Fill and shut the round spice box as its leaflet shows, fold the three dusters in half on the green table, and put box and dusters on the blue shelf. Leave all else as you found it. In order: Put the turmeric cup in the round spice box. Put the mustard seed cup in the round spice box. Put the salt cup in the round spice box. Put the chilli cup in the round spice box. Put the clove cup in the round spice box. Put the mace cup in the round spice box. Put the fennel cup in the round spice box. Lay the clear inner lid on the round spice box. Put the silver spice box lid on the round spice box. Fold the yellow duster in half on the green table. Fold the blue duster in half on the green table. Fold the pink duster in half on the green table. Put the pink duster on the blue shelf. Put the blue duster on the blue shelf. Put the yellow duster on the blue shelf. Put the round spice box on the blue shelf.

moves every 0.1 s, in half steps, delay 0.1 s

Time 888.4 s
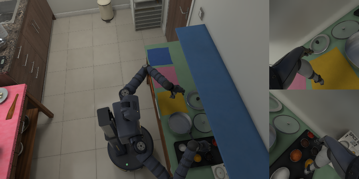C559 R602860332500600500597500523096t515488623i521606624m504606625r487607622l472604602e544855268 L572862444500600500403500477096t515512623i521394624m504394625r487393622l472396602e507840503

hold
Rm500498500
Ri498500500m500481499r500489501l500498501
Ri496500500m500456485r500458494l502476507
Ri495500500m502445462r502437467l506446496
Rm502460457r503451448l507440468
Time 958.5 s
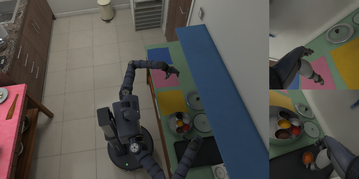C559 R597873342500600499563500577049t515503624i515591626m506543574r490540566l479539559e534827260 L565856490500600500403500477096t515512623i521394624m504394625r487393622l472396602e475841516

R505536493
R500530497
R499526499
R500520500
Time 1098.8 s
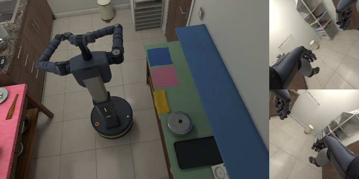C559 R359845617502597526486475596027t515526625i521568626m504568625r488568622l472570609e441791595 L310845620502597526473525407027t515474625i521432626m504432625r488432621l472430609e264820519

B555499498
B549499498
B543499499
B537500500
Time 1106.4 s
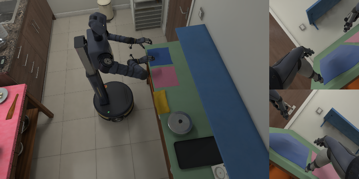C559 R516883560568570521567429520093t515493625i521601626m504601625r488602622l473599605e497831479 L511880611572570498430572502093t515508624i521399626m504399625r488398622l473402606e383860632

R494552500e472546496 L487558501
R497552500e473540497 L493558501500498497500
R501550501e473538494 L500554503
R503548500e475534499 L503552500
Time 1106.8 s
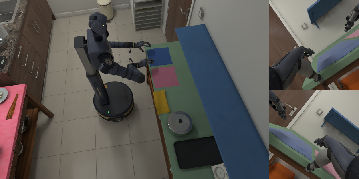C559 R516894560571567523564426520093t515493625i521601626m504601625r488602622l473599605e490841478 L510893612575567499433575500093t515508624i521399626m504399625r488398622l473402606e379867613

R503542500e475530496 L503546500
R503536500e473530494 L501540499
R501530499 L503532500
R500524500 L503526500
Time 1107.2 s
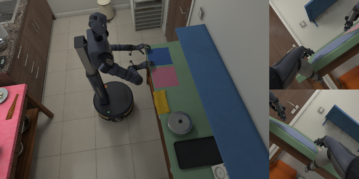C559 R516902560571567522564426520093t515493625i521601626m504601625r488602622l473599605e485847477 L510902611575567499433575500093t515508624i521399626m504399625r488398622l473402606e382870605

R499518501 L501520501
R500514500 L500516500
R501510499 L500510500
R500506500 L500506500
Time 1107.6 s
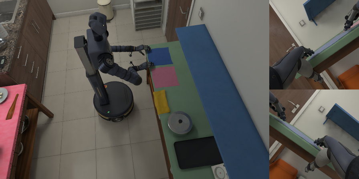C559 R517905560571567523564426520093t515493625i521601626m504601625r488602622l473599605e484848478 L510905612575567499433575500093t515508624i521399626m504399625r488398622l473402606e383871602

R500506500 L500506500
R500506500 L500506500
R500506500 L500506500
R500506500 L500504500
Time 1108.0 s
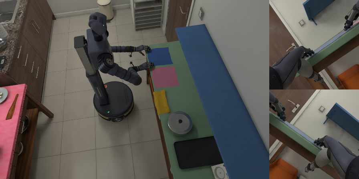C559 R517907560571567523564426520093t515493625i521601626m504601625r488602622l473599605e483849479 L510907612575567499433575500093t515508624i521399626m504399625r488398622l473402605e384871601

hold
L500502500
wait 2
Ri499499500
Rm501499501
hold
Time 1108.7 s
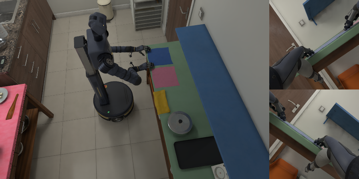C559 R516907560571567523564426520094t515493625i521602625m504602625r488602622l473599605e483849479 L510907612575567499433575500094t515508624i521399625m504398625r488398622l473402605e384871601

Ri500499500
hold
R500502500
R500504500i500499500 L500502500m500501501
R497504500m500498500 L497504500
R494502500e493508493 L493502498
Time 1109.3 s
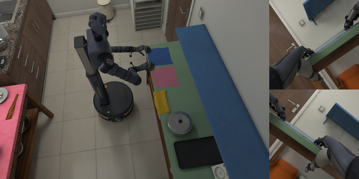C559 R516907560571567523564425520094t515493625i521602625m504603626r488602622l473599605e483849479 L510907612575566499434575500094t515508624i521398625m504398625r488398622l473402605e384871601

R492502500e489512488 L487502498m500502500
R487502498i500498501e488512489 L485502498i500502500m500503500
R483502496i500497501m500496500 L482502498m500504500
R482502498 L482500498
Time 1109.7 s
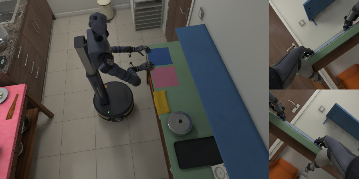C559 R514907559571567523564426520095t515493625i521602625m504603625r488602622l473599605e481852477 L507907611575567499433575500095t515508624i521398625m504397625r488398622l473402605e381870600

R485502498m500495500 L482502498m500504500
R485502498 L482502498i500502501m500504500
R483502499i501497501 L482502498i500503501
R482502498 L482502498m500505500
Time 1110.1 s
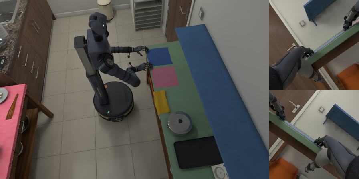C559 R512907559571567523564426520094t515493625i521602625m504602625r488602622l473599605e480852476 L504907611575567499433575500095t515508624i521397625m504398625r488398622l473401605e378870599

R482502498 L482502498
R485504498i500496501m500495501 L482502498i500504501m500505501e485496486
R486504499 L485502498
R489502499 L487502498
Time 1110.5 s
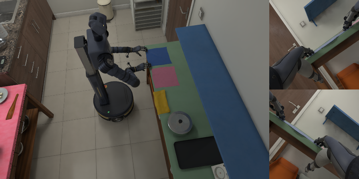C559 R508907559571567523564425519094t515493625i521602625m504602625r488602622l473599605e479853476 L500907610575566499434575500094t515508624i521398625m504398625r488398622l473401605e375869597

hold
hold
hold
R496500498i499496501 L500500500i500504501m500505500
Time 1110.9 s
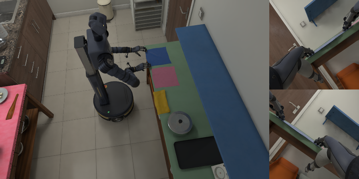C559 R508907559571567523564425520094t515493625i521602625m504602625r488602622l473599605e479853476 L499907610575566499434575500094t515508624i521398625m504398625r488398622l473401605e375869596

R497496500 L500496500
R500490500 L500492500
R506488500 L503488500
R513490502i500501500m500500499 L510488502i500501501m501502500
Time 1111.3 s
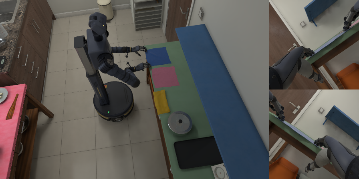C559 R508905559571567523564426520090t515493625i520598626m504597626r488602622l473599605e479853475 L500905610574567499433574500090t515508624i521402626m504403625r488398622l473401605e374868598

R521494503i500503500m500503500 L515492502i500498500m500497500
R525498504m500504500 L520496504i500497499m500496500
R525500504e510490505 L521498503
R524500503e511490506 L521500503
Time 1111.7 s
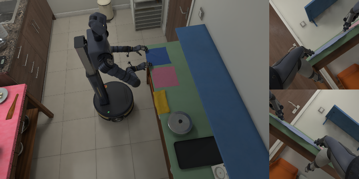C559 R513904559571567523564426520092t515493625i521599626m504601626r488602622l473599605e481851476 L503904611574567499433574500092t515508624i521402627m504399625r488398622l473401605e377869600

R524500503 L520500504
R522502504 L518504502
R520506504 L515508502
R513510502 L510512502
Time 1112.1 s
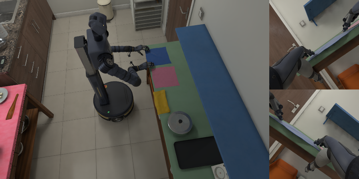C559 R518905560571567522564426520092t515493625i520599626m504601626r488602622l473599605e482850477 L508905611575567499433575500091t515508624i521403627m504399625r488398622l473401605e381870601

R507514502 L503514500
R501514501 L500512500
R500512500i501502499 L500512500
Li501498499
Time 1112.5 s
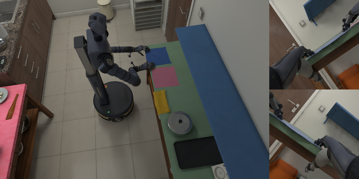C559 R518907560571566523563425519094t515493625i520601626m504603625r488602622l473599605e481851478 L508907611575566499434575500094t515508624i520399626m504398625r488398622l472401605e382871599

Li501499499
R499506501i501500499m500498500 L500508500i501499498
R494506500i501500499m500497500 L497508500
R492506500i501499499 L494506500i501500498
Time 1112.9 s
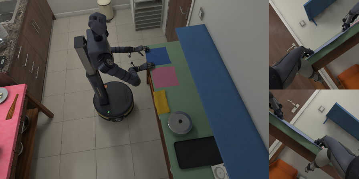C559 R518907560571566523563425519095t515493625i520602625m504603625r488602622l473599605e481851477 L507907611575566499434575500096t515508624i521397624m504396625r488398622l472401605e382871599

R486506499i502500499 L492504500m500503501
R482506498i502501498m500496500 L490504498i500501501m500505501
R480504496i502502498 L487502498i500502502
R483504496i501502498m501495501 L487502498m500507501
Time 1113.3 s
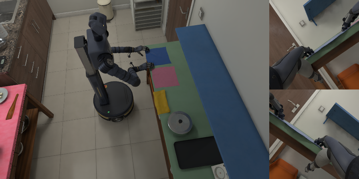C559 R515908560571567523564425519096t515493625i522604624m504604625r488602622l473599605e480852477 L506908611575566499434575500096t515508624i522396624m504395625r488398622l472400605e380870599

R483504496i500501499m501494501 L487504498i500503501
R482504498i499498502m501493501e500500500 L487504498m500508500
R483502499i499496503m500492501 L487504498i499503501
R486502499i499496502m500491501 L489504499i499504501m501509500
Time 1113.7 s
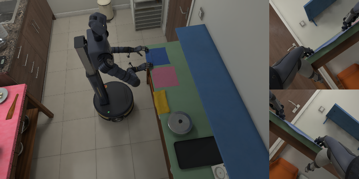C559 R513908559571567523564425519096t515493625i522605625m504604625r488602622l473599605e480852477 L504907610575566499434575500096t515508624i521397625m504396625r488398622l472400605e379870598

R487504498i499496501m500491500 L492504500i499504502
Ri499496501m500491500 Lm501509501
Ri500496501m500491500 L494506500
R496506498 Li500504501
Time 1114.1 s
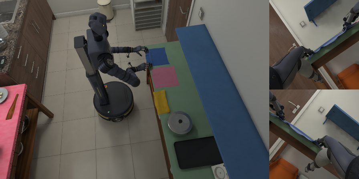C559 R512907559571566523563425519094t515493625i521603625m504602625r488602622l473599605e480853477 L503907610575566499434575500095t515508624i521398625m504398625r488398622l472400605e378870598

Ri500496500 Lm500509501
Ri500496500m500492501
R496504498500500500500i500496500m500492501 L496504501i500504501
R496502498i500498499 L496502501500500500500
R495498497500500497500i501501498 L496498501500498497500i500504501
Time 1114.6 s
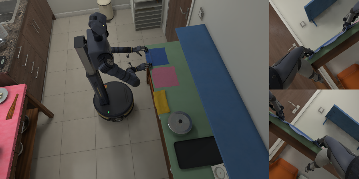C559 R512907559572565523563424519092t515493625i521601626m504600625r488602622l473599605e480853477 L503907610575566499434575500094t515508624i521399626m504398625r488398622l472400605e378870597

R496494498499500496500t500503500i501504499m500496501r500496500l500498501 L497494500502498496500t500496500i500505500m500504500r500504500l500502501
R496490498500500494500t500504500i500504500m499500500r500495500 L497490500500500494500t500495500m500499500r500505500
R497488500500498494500t500504500m500502500r500495500l500495503 L497488500500500494500t500495500r500505500l500504502
R499488501500500494500t500504499r500495500 L500488500500500494500t500496500i500502500m500496500r500505500l500504502
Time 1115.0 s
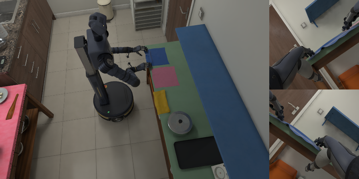C559 R511905559574563523560422519090t515497625i521605625m504598626r488598621l473597606e480853477 L502905611578563500437578500085t515503625i521404626m504401626r488402622l473403606e377870595

R499488501502500493500t500507500r500491500l500493503 L500488500502500493500t500492500i500507500r500508500l500504502
R499488501502500493500t500502501i500498501m500499500r500501500l500502499e493504498 L499490499502500493500t500497500i500501500m500501500r500502500l500501500
R499488501502500493500t500510501i500492502m500495500r500502500l500502499e495504497 L497490497500500494500t500490501i500503500m500505500r500501500
R497488503500500494500t500507500i500493501m500493500r500494500l500492501e493506498 L499488499500500494500t500495500i500504500m500507500r500506500l500506501
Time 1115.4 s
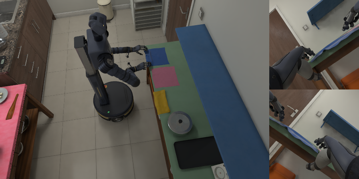C559 R511902559577559524556419519084t515501625i521602625m504599626r488593622l473594607e479853476 L502903610580559500441580501078t515497625i521408626m504400626r488408622l473407608e377870592

R496490504500500494500t500507499i500489500m500489500r500488500l500489502e490508498 L500488497502500493500t500491500i500510500m500511500r500511500l500510502
R496490504502500493500t500505499i500492499m500489500r500489500e489510497 L500490497502500493500t500495499i500509499m500512499r500505500
R496490504502500493500t500502500i500492499m500489500r500495500e490510498 L499490496500500494500t500499500i500502500m500512500r500504500
R496492504500500494500t500502500i500491500m500495500r500498500e494506500 L497490497500500494500t500499500i500502500m500505500r500502500
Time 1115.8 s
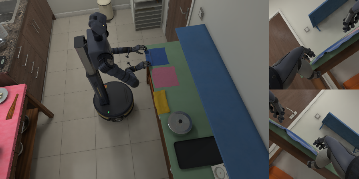C559 R510900560580555524552417518061t515511624i521589626m504586626r488583622l472584609e477855476 L502900610583555501445583502057t515488625i521418625m504413625r488416622l472416609e378870590

R497494503t500504500i500499500 L499494499t500501500i500501500m500501500
R499498501500500497500t501517498i500494500m500496499 Lt500491499i500506499m500501500
Rt500501500i500500499m500499500 Lt500499500i500501500m500503500
Rt500507499i500492499m500496499 Lt500493499i500504500
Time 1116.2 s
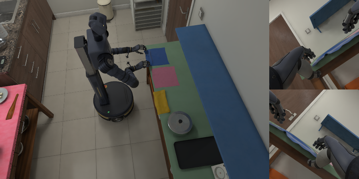C559 R510899561581553524550415518046t515521624i521583626m504580625r488582622l472584609e476856476 L502899609584554501446584502050t515485624i521421625m504417625r488418622l472416609e378870589

Rt499492500i500499500m500501500 Lt500503500i500498500
Rt500494500
hold
Rt500500501i501500500r500497500l500497500 L500498500t499500500i501500500r500503500l500503500
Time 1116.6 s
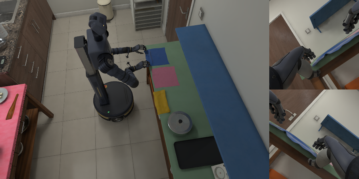C559 R510899561581553524550415518051t515515624i521581625m504581625r488582622l472584609e476856476 L502899609584554501446584502051t515486624i521420625m504419625r488418622l472417609e378870589

Rt500506500i500497500m500498500 L501498499t500494500i500503500m500501500
R503498500501500499500t500503500m500497500r500497500l500496500 L501500499500500497500t500497500m500503500r500503500
R504498502t500500499i500499500m500498500r500497500l500497500 L504498499t500496500i500503500m500502500r500504500l500503500
R507498502500500497500t500507499i500496500m500498500r500495500l500495500 L507498499500500497500t501488498i500507499m500504499r500506500l500505500
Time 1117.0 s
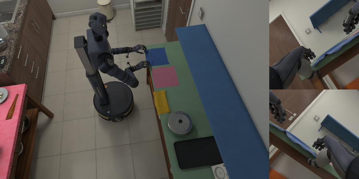C559 R510899561581553525550415518046t515518624i521578625m504579625r488578622l472580609e476856476 L503899609585553501447585502046t515483624i521422625m504421625r488421622l472419609e378870588

R507498502499500496500t500502500m500497500r500497500 L507498499502500496500t500497500i500505500m500505500
R506498500502500496500t500503501i500495500m500495500r500495500l500495500 L506498500502500496500t500497500i500504500r500505500l500504500
R506498500502500496500t500502501i500495500m500495500r500496500 L507498499499500496500i500503501m500504501l500504500
R506498500t500504500i500495500m500495500r500495500l500495500 L507498499499500496500t500498500i500504500m500505500r500505500l500505500
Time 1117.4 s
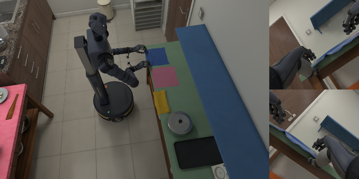C559 R511898561583550525547414517038t515521624i521574625m504574625r488573622l472574609e477855477 L504898609586551501449586503035t515477624i521428625m504426625r488428622l472425609e380871587

R507496502500500497500t500505500i500495500m500495500r500496500 L506498497502500496500t500497500i500504500m500505500l500504500
R507498502500500494500t500505500i500495500m500495500r500495500l500496500 L504498499502500496500t500496499m500501499r500504500l500504500
R504498502t500504500i500496500m500495500l500497500 L506498500t501486497i500507499m500503499
Rt500506499i500496500m500498500r500495500l500495500 Lt500498500i500504500m500505500r500505500l500505500
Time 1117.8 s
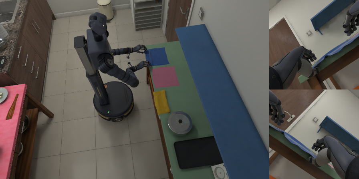C559 R513898561584548525545412517026t515526625i521567625m504568625r488567622l472569609e477855478 L505898609588548501452588503026t515473623i521432625m504430625r488433622l472431609e382871586

Rt500503500i500497500m500497500l500497500 Lt499500501i500504500m500504500r500505500l500505500
Rt500504500i500495500m500495500r500495500l500495500 L499500499t499502502i500503501m500504501r500505500l500506500
R499500499t500503500i500495500r500495500l500495500 L496500498i500504500m500504500r500506500l500506500
Rt500504500i500494500m500495500r500495500l500495500 Lt500497500i500505500m500505500r500505500l500506500
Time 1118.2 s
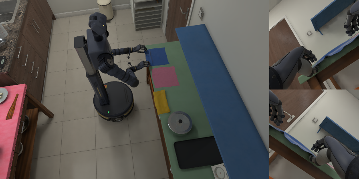C559 R513898561584548525545412517017t515530625i521562626m504563625r488562622l472564609e477855478 L506898609588548501452588503018t515470624i521438626m504436625r488439622l472437609e382871586

R497500500t500505500i500494500m500495500r500495500l501495500 Lt500495500i500505500m500505500r500506500l501506500
Rt500505500i500494500m500495500r500495500l501495500 L497500500i500505500m500505500r500506500l501506500
R497500500t500506500i500494500m500495500r500495500l500495500 Lt500496500i500505500m500505500r500506500l500506500
Rt500506500i500494500m500495500r500495500l500495500 Lt500495500i500505500m500505500r500506500l500506500
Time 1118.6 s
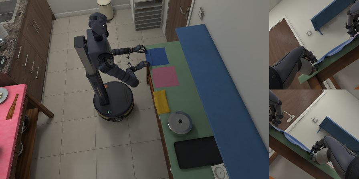C559 R512898561584548525545412517007t515534625i521555626m504557625r488555622l473557609e477856478 L505898609588548501452588503007t515465624i521444625m504442625r488446622l473445610e382871586

Rt500506500i500494499m500495500r500495500l500495500 Li500505500m500505500r500506500l500505500
R500500500t500507500i500494499m500495500r500494500l500495500 Lt500495500i500506499m500505500
Rt500509499m500494499l500495500 Lt500495500i500506499m500505500
Rt500507499m500493499 L500500500t500493500m500505500
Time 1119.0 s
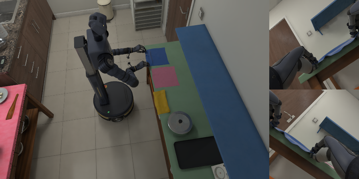C559 R512898561584548525545412517000t515537626i522551626m504553627r488549622l472551609e476856478 L505897609588548501452588503000t515462625i521448626m504448626r488453622l472450610e382871586

Rt501516494i499492497m500494497 Lt500492499m500505499
Rt502527489i498486494m501492495 Lt501487496i499508497m500504498
Rt504538482i497481491m501489493 Lt502475490i498514494m501507496
Rt504539482 Lt504465483i497519491m501510494
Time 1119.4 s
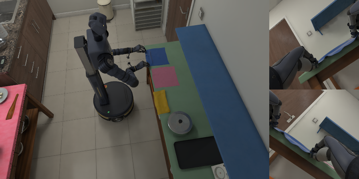C559 R512897561584547525544412517000t515537626i522549625m504553627r488547622l472549609e476856478 L505897609588548501452588503000t515462626i521450625m504450626r488453622l472451610e381871586

Lt504464482i498519491
hold
L500500500
hold
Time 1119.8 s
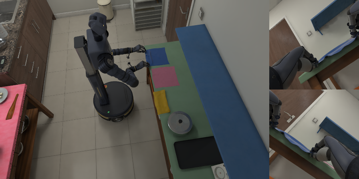C559 R512897561584548525544412517000t515538626i522550626m504554627r488547622l472549609e476856478 L505897609588548501452588503000t515460625i522450626m503451626r488453622l472451610e381871586

Lt504466483
hold
R500500500 L500498500
R497498500500500503500 L497498500500500503500
R493494498500500506500 L493496498500500506500
R492492497500500508500 L490492498498500507500e476492519
R489490497498500510500 L487488498497500508500e472490528
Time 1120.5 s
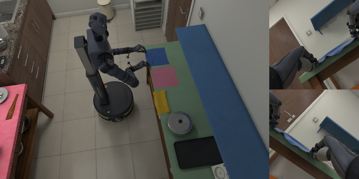C559 R511897561582551525548414517000t515539626i522550626m504554627r488547622l472549609e477855476 L504897608586551501449586502000t515460625i522450626m503451626r488453622l472451610e378870588

R485488498499500511500t503533485i497483492m501488494 L483486499499500511500
R482484498499500514500t502524491i498487495m501490496 L483486499499500514500
R500500500500500500500t502518493i498488495m500494497 L501500499499500499500
Ri497488495 L508508500
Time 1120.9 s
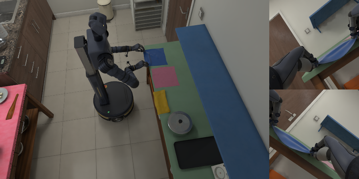C559 R509896561581554525551416518000t515542625i524551626m504551626r488547622l472549609e477855475 L501895608583555501445583502000t515460625i522450626m503451626r488453622l472451610e374869592

hold
hold
hold
Rt502517494
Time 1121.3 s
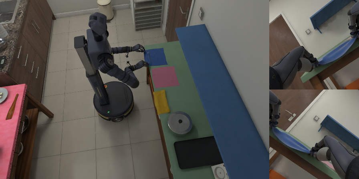C559 R509896561581554525551416518000t514542625i522551626m503551626r488547622l472549609e477855475 L502895608584554501446584501000t515460625i522450626m503451626r488453622l472451610e375869591

hold
Rt502516495i498489496m501495498 Lt504467484i497519491
R499498499t502514495m501496498 L499498499t503472487i497516493m501508496
R497496500t502512495i499490496 L497496500t502475489i498515493m501507496
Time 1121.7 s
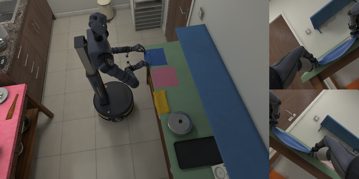C559 R509896561581554525551416518000t514542625i521552626m503551626r488547622l472549609e477855475 L502895608584554501446584501000t515460625i521450626m503451626r488453622l472451610e375869591

R494492500t502511496m501496498 L494494500t503477491i498514494m502506497
R493490498i499492497 L494492500t503478491
R492490497t502512497m501497499 L492490500t504479492i503514495
R492488497 L489488499t504480493
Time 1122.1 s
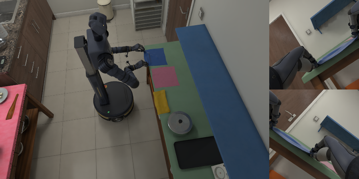C559 R508894560581554525551416518000t514541625i522550625m504550626r488547622l472549609e477854474 L501894608584554501446584501000t513460625i518448626m504449626r488453622l472451610e374869591

R487486498t502511497 L486484499501500501500i502513495
R486482496500500503500 L486482499501500504500t502480493
R486480496498500510500 L486482499500500508500m500506497
R486480496498500515500 L486480499496500514500t502481493
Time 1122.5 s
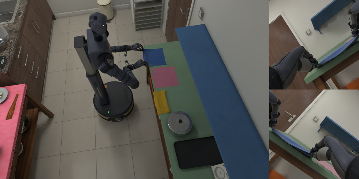C559 R505890560579557524554418519000t514541626i522550626m504551626r488547622l472549609e478854472 L498890608582557501443582502000t515460626i520450625m505450626r488453622l472451610e369866595

R486480496498500518500 L486480499498500518500
R486480496498500518500e509490489 L486480499498500518500
R487480498498500518500e510490491 L486482499498500518500
R488482495498500518500e508492491 L487480498498500518500i500511496
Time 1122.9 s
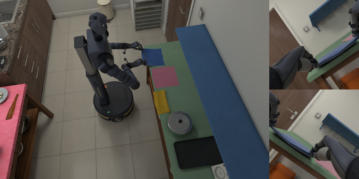C559 R502886559570567523564426520000t514541626i522550626m504551626r488547622l472549609e480852469 L494886608574568499432574500000t515460625i520450625m504450626r488453622l472451610e364861611

R488482495495500518500 L487480498498500518500
R486482496495500518500 L486482499498500518500
R486480496498500518500 L486482499496500520500
R488480495498500518500 L486482499496500520500
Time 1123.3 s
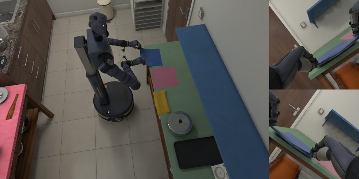C559 R498883558560577521574436522000t514541626i522550626m504551626r488547622l472549609e480851467 L491883608563577498423563498000t515460625i522450626m504450626r488453622l472451610e365853630

R489482497496502517500 L487482498498500515500
R490486498498502515500 L490484498499500514500
R490488498498500513500 L492486500498500513500
R492490497498500510500 L492490500499500511500
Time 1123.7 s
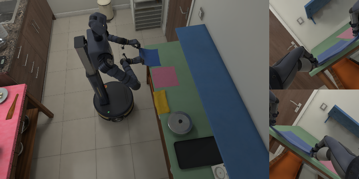C559 R496880557551584520581446523000t514541625i522551626m504551626r488547622l472549609e481850467 L488880607554584496416554497000t515460625i522450626m504450626r488453622l472451610e368846641

R495492497498500507500 L494492500500500508500
R496494498500500506500 L497494500500500506500
L497498500
hold
